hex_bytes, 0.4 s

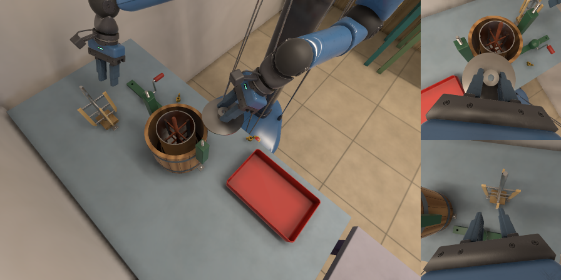R -315 551 470, -23 89 -40, -91 -5 41, 35. L 64 492 316, -57 82 -10, -16 1 99, 33. Base. Camera 739, 4 91 42, 100 -5 0

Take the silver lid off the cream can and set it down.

A3098B77C7B8A67950A103A879C9BB800800800FFF800800800
